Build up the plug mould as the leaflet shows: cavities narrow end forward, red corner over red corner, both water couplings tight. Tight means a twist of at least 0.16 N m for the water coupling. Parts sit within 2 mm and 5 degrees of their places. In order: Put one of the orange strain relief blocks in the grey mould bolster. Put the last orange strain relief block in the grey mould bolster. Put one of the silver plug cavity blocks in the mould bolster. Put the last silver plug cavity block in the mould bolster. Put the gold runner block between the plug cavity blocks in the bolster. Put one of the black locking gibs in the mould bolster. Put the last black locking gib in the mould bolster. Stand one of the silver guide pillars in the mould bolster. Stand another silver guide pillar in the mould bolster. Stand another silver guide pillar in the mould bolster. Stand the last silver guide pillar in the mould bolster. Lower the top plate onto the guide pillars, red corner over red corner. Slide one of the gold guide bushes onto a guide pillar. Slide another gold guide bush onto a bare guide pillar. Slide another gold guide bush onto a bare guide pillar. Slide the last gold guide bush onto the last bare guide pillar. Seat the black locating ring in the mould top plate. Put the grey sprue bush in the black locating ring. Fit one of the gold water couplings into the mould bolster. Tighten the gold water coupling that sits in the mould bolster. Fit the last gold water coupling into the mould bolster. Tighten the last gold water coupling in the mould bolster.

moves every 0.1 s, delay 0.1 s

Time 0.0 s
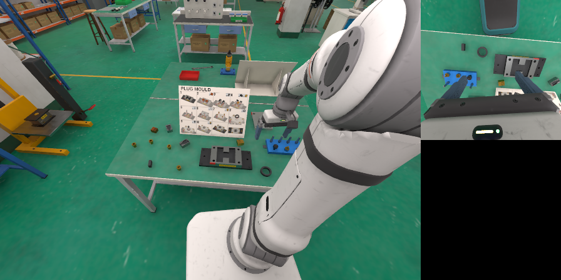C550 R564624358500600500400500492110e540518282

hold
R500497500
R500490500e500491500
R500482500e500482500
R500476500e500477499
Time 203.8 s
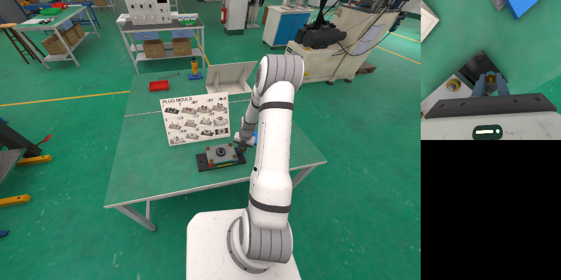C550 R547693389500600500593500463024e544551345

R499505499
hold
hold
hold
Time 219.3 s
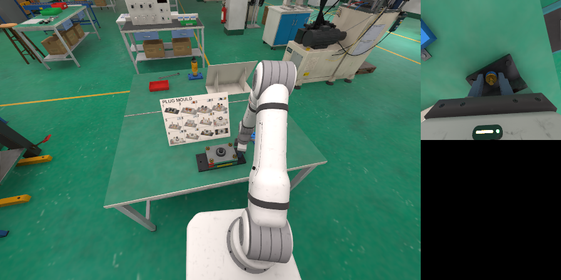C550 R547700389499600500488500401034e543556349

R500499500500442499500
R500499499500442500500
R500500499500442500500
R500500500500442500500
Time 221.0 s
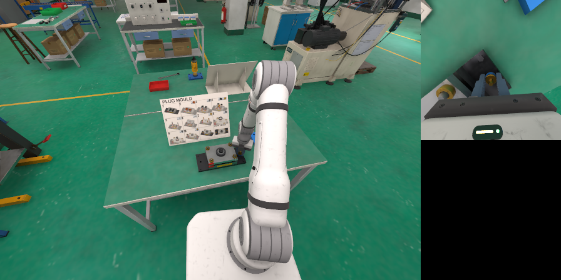C550 R547699389500600500594500465024e543556349

R499500500501556500500
R499500500501558500500
R499500500500558501500
R499500501500559501500
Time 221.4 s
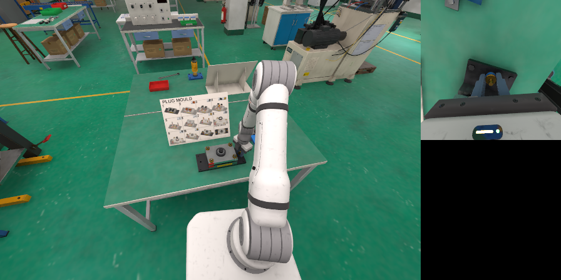C550 R547699389501600500548500412024e543556349

R499500501501559500500
R499500501501559500500
R499500501501559501500
R499500501501558501500
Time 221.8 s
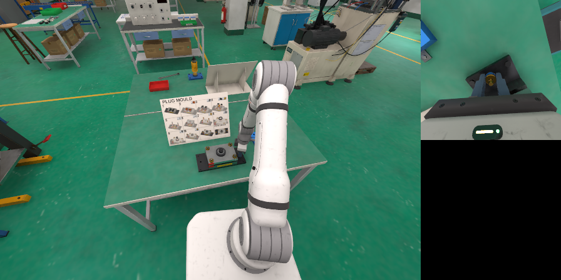C550 R547699389500600500468500405024e543556349

R499500501501558500500
R499500501500559500500
R499500501501559500500
R499500502501559500500
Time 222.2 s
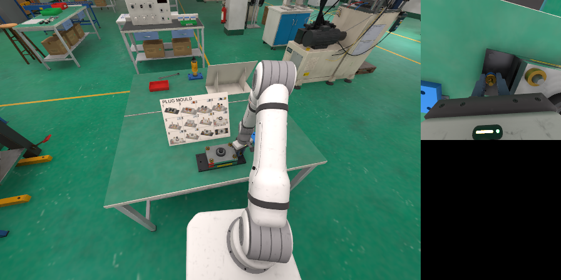C550 R547699389500600499408500460024e543556349

R499500502501559501500
R499500502501558500500
R499500502501558500500
R500500502501559501500
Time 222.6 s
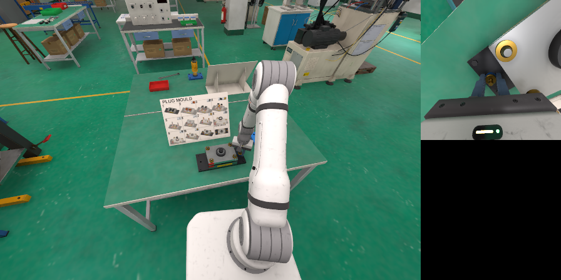C550 R547699389500600500409501541024e543556349

R500500501501559500500
R500500501501559500500
R500500501501558500500
R500500501501558500500
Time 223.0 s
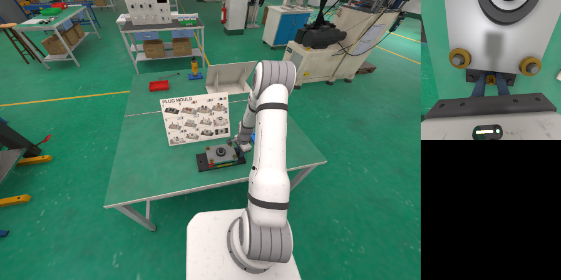C550 R547699389500600500470501595024e543556349

R500500501501558500500
R500500501501558500500
R500500501501558500500
R500500501501558500500
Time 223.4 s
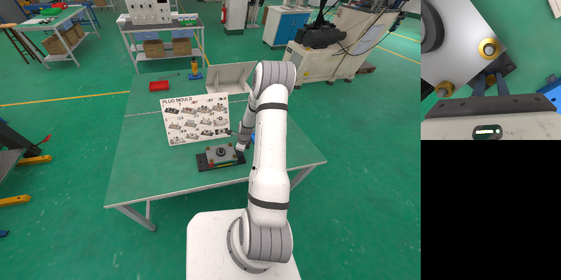C550 R547700389500600499550501587024e543557349

R500501500501558500500
R500501500501554500500
R500500500501535500500
R499500500500514500500
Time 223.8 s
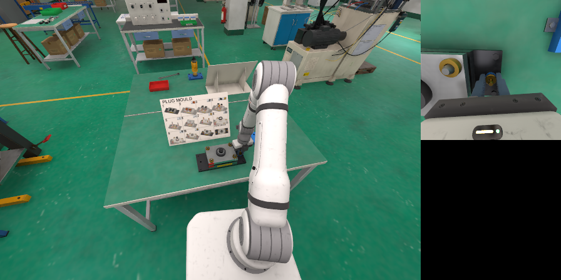C550 R547700389500600500597500523024e543557350

hold
hold
R499500500500500500510
hold
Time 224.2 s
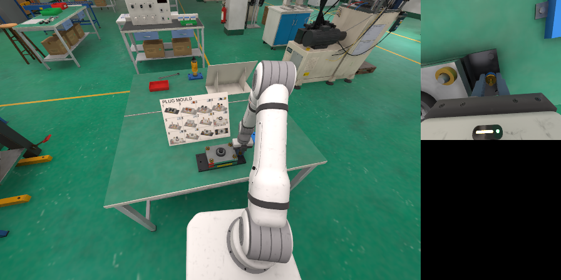C550 R547700389500600500599500511024e543557349

hold
hold
R501500500500496500500
R500500500500476500500
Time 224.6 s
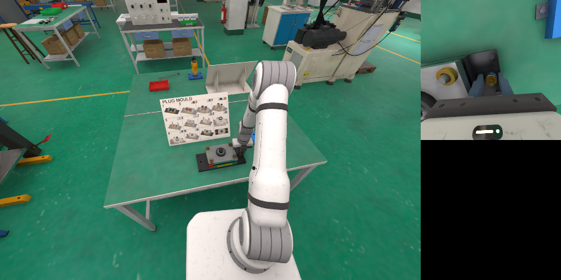C550 R546700389500600500599500511034e543557349

R500500500500455500500
R500500499500445500500
R500500499500443500500
R500500500500442500500
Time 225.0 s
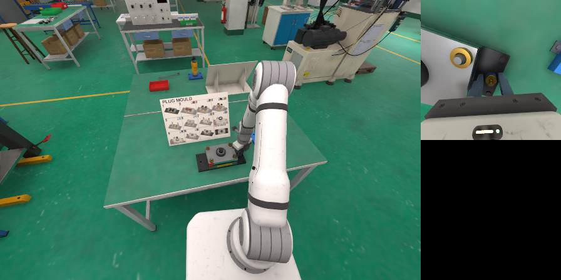C550 R547700389500600500574500567034e543557349

R500500500500442500500
R500500500500442500500
R500500500500442500500
R500499500500442500500
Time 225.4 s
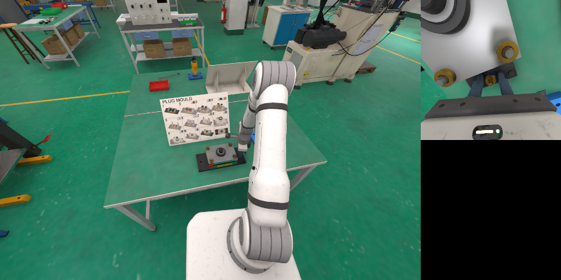C550 R546700389500600500500500600034e543557350

R500499500500442500500
R500500500500442500500
R500500500500442500500
R500500500500442500500
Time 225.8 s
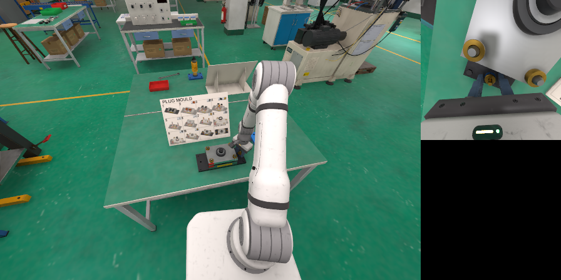C550 R546700389500600500426500567034e543557349

R500499500500442500500
R500500499500442499500
R500500500500442499500
R500500500500442500500
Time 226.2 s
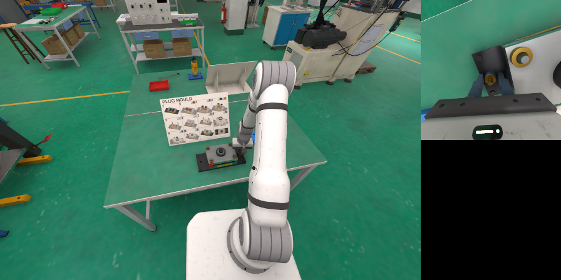C550 R546700389500600500400500491034e543557349

R500500500500442500500
R501500499500442500500
R500500500500442500500
R500499500500442500500
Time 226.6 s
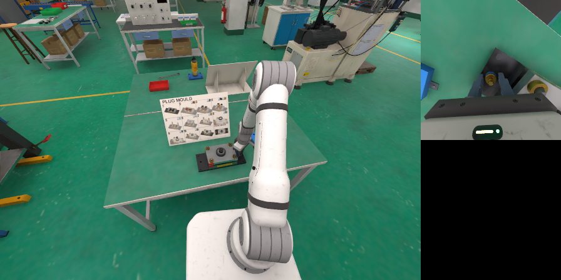C550 R547700389500600500440500420034e543557349

R500499500500442500500
R500500500500442499500
R500500500500442499500
R500500500500442500500
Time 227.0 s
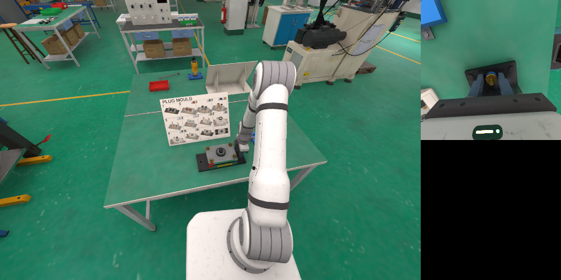C550 R546700389500600500519500402034e543557350

R500499500500442500500
R500500499500443500500
R500500499500446500500
R500500500500465500500
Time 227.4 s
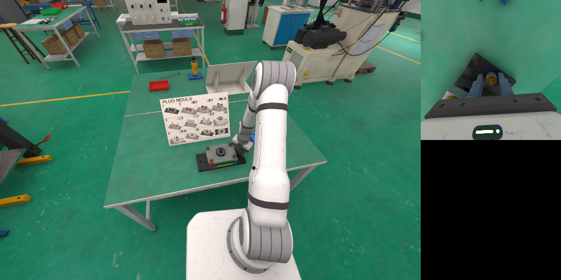C550 R546700389500600500585500447034e543557349

hold
R500500500500498500500
hold
R500500500500500500466
R500499500
hold
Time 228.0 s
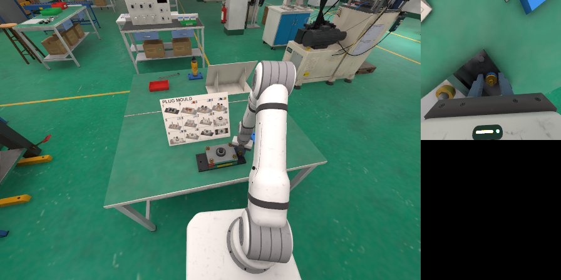C550 R546700389500600500594500467034e543557350

hold
R499500500
hold
R499500500500513500500
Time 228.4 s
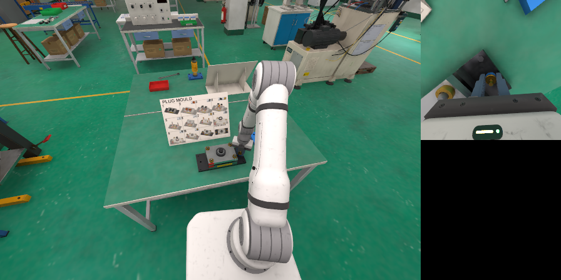C550 R547700389500600500594500466024e543557349

R499500500500535501500
R499500500500551501500
R499500500500557500500
R499500500500559500500
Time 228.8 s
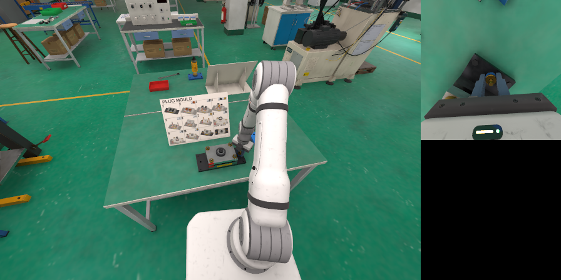C550 R547700389500600500573500431024e543557349

R499500500501559500500
R498500501501559500500
R498500501500558501500
R498500501501558501500
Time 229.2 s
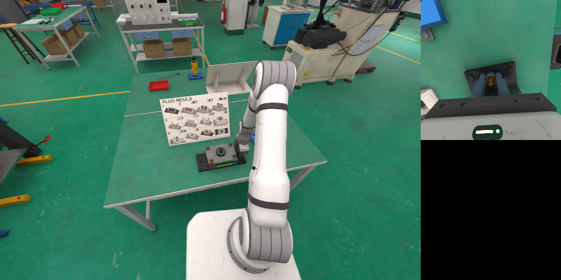C550 R547700389500600500498500400024e543557349

R498500501501559500500
R498500501501559501500
R499500501501559501500
R499500502501559500500
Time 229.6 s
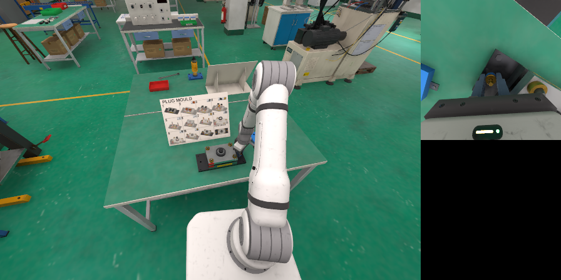C550 R547700389500600500425500434024e543557350

R499500502500558500500
R499500502501558500500
R499500502501559500500
R499500502501559500500
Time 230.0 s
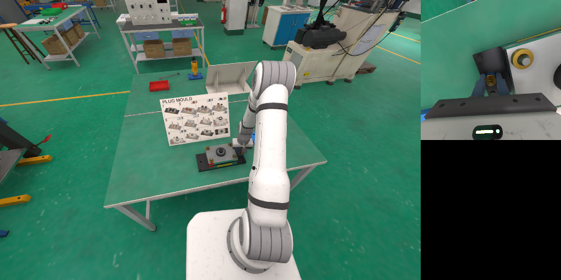C550 R547700389500600500401500510024e543557350

R500500502501559500500
R500500502501559500500
R500500502501558500500
R500500501501558500500
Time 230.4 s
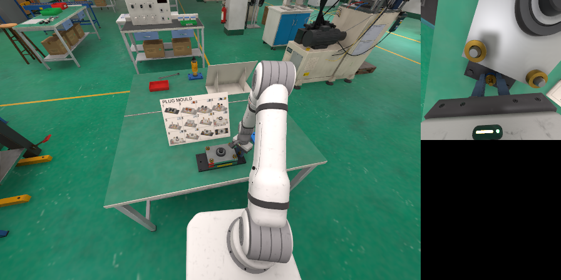C550 R547700389500600499441501581024e543557350

R500500501501559500500
R500500501501559500500
R500500501501558500500
R500500501501558500500
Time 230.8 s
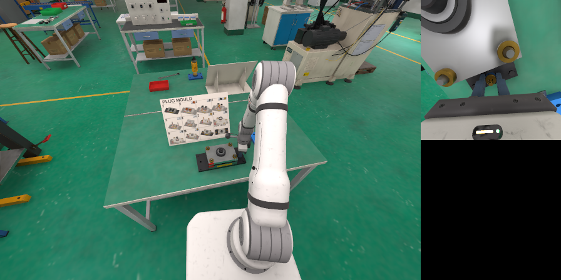C550 R546700389500600499521501598024e543557350

R500500501501558500500
R500500500501558500500
R500501500501558500500
R500501500500545500500
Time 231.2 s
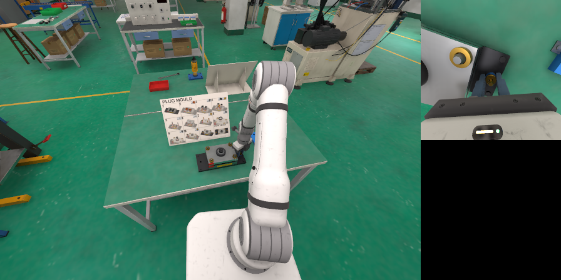C550 R547700389500600500586500551024e543557350

R500500500500523500500
hold
hold
R499500500500500500510
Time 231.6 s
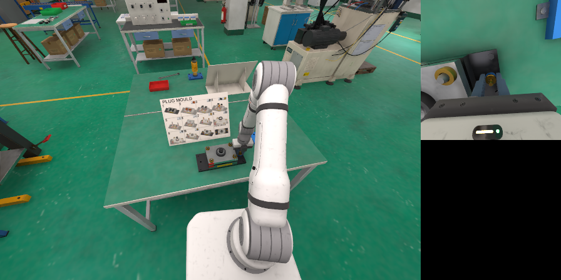C550 R547700389500600500599500512024e543557350

hold
hold
hold
R501500500500496500500
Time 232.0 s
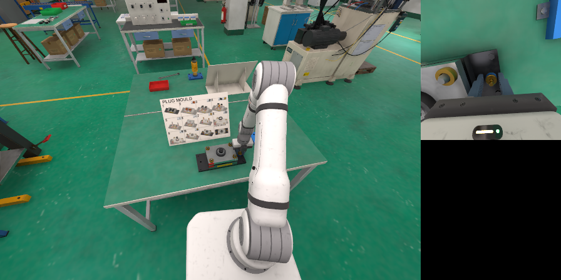C550 R546700389500600500599500512034e543557350

R501500500500479500500
R500500500500460500500
R500500499500450500500
R500500499500448500500
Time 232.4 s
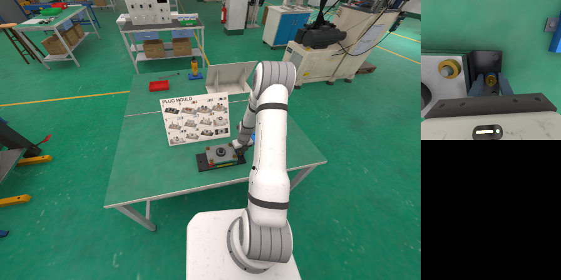C550 R547700389500600500592500539034e543557350

R500500500500448500500
R500499500500448500500
R500499500500448500500
R500499500500448500500
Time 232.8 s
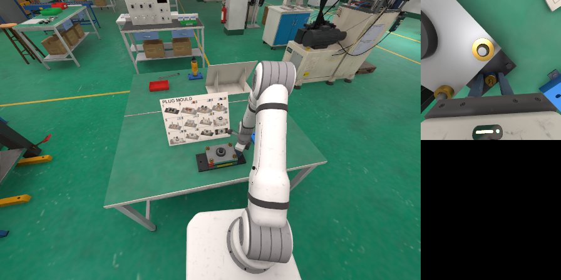C550 R547700389500600500541500591034e543557350

R500500500500448500500
R500500500500448500500
R500500500500448500500
R500500500500448500500
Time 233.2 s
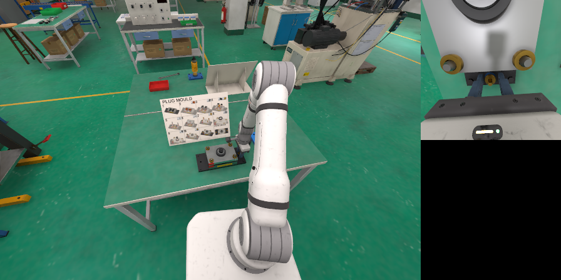C550 R547700389500600500467500595034e543557350

R500500500500447500500
R500499500500447500500
R500499500500448500500
R500500499500452500500
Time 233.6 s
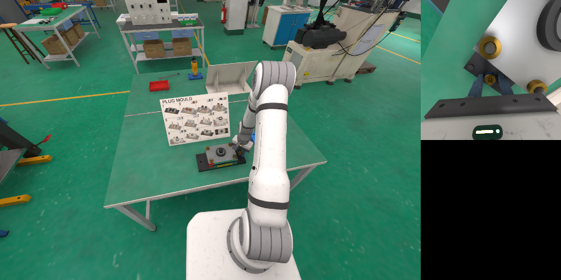C550 R547700389500600500411500546034e543557350

R500500499500469500500
R500500500500487500500
hold
hold
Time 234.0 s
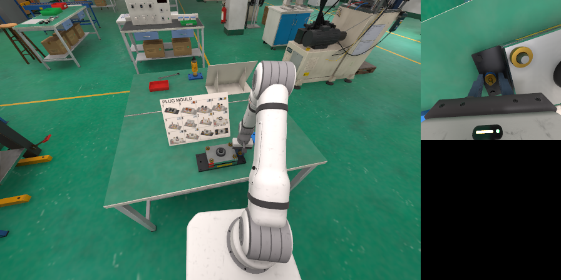C550 R546700389500600500400500502034e543557350

R500500500500501500466
hold
hold
hold
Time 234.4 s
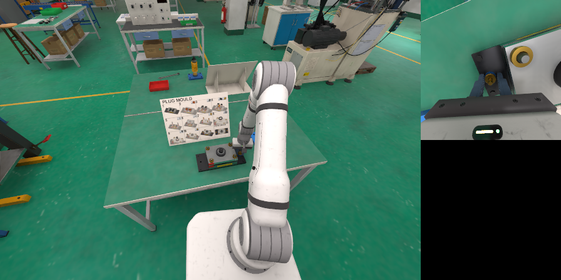C550 R547700389500600500400500502025e543557350

hold
hold
R499499499500503500500
R499499499500521500500
R499499499500540500500
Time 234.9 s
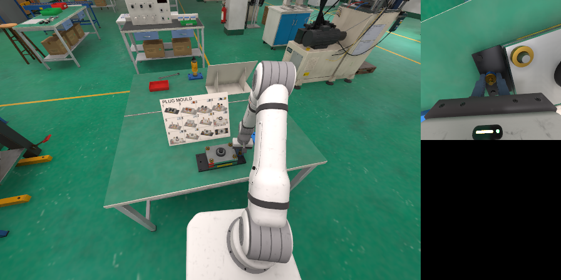C550 R547700389500600500400500503024e543557350

R499499499500551500500
R499499500500553500500
R499499500500553500500
R498499500500553500500
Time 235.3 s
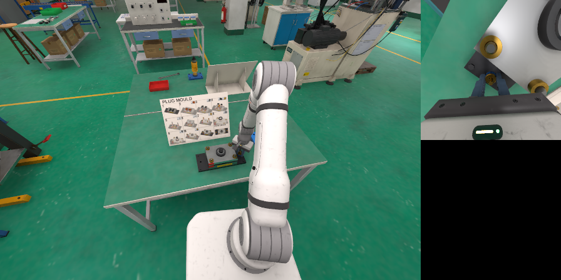C550 R547700389500600500422500562024e543557350

R498499500500554500500
R498499500500554500500
R498499500500553500500
R498499501500553500500
